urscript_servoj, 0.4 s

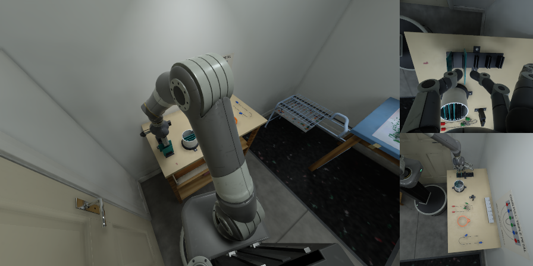R joints -21 25 5 110 -17 45 1, 546 232 111, 11 4 -99, 95 29 12, 15, tips 0 -20 176, 30 122 159, 0 18 178, -30 125 157. Torso joints 772. Camera 14 138 777, 62 -16 -77, -25 -97 0
servoj([-0.3749, 0.4339, 0.0934, 1.9139, -0.2944, 0.7921, 0.0179])
rq_move(230)
set_thumb([0.000, -0.020, 0.176])
set_index([0.030, 0.122, 0.159])
set_middle([0.000, 0.018, 0.178])
set_ring([-0.030, 0.125, 0.157])
set_torso([0.772])

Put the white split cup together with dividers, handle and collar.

servoj([-0.3743, 0.4682, 0.0928, 1.9189, -0.2863, 0.7500, 0.0283])
rq_move(247)
set_thumb([0.000, -0.016, 0.176])
set_index([0.030, 0.125, 0.157])
set_middle([0.000, 0.013, 0.178])
